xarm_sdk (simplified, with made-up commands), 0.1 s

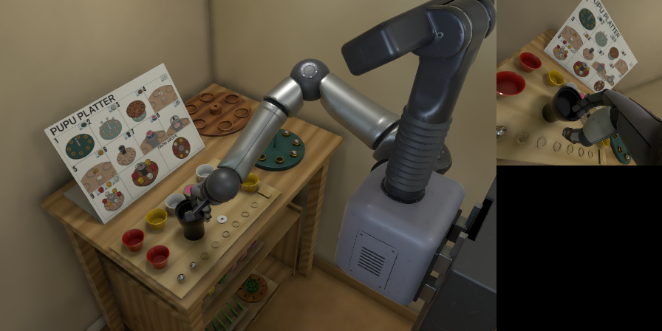R 478 35 133, 0 0 -100, 93 -37 0, 30, tips 12 18 105, 20 61 105, 5 61 105, -9 34 55. Base. Camera -53 555 975, 44 -59 -68, -80 -60 0
arm.set_servo_cartesian([477.9, 35.4, 132.5, 179.9, 0.1, 68.1])
arm.set_gripper_position(319)
arm.move_thumb(12.2, 17.9, 104.5)
arm.move_index(20.1, 60.6, 105.3)
arm.move_middle(5.3, 60.7, 105.3)
arm.move_ring(-8.7, 34.1, 55.1)
base.move(0.0, 0.0, 0.0)

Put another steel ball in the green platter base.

arm.set_servo_cartesian([457.6, 98.0, 112.0, 179.9, 0.1, 77.1])
arm.set_gripper_position(322)
arm.move_thumb(12.4, 17.6, 104.7)
arm.move_index(20.0, 60.6, 105.3)
arm.move_ring(-8.7, 34.1, 55.2)
base.move(0.0, -0.1, 0.0)
